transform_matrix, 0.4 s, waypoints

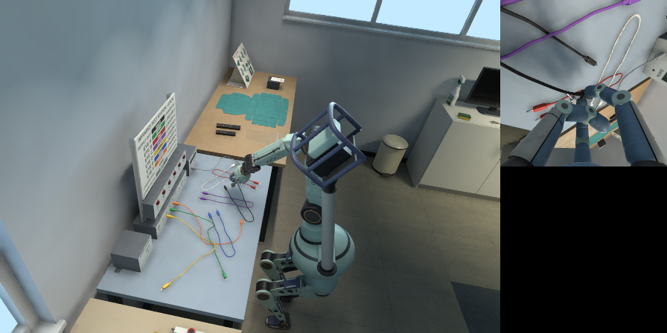R 389 -185 75, 34 -40 -85, 55 -65 53, 18, tips 0 27 104, 12 3 144, -11 3 144. Base. Camera 212 1174 1236, 6 -79 -61, -98 -16 10
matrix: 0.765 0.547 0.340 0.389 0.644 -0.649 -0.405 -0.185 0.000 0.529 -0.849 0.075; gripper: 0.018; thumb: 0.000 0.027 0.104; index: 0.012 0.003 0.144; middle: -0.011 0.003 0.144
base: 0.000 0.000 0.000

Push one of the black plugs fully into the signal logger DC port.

matrix: 0.670 0.583 0.460 0.378 0.742 -0.543 -0.392 -0.145 0.021 0.604 -0.797 0.213; gripper: 0.003; thumb: 0.000 0.027 0.105; index: 0.000 0.002 0.139; middle: 0.001 0.001 0.138
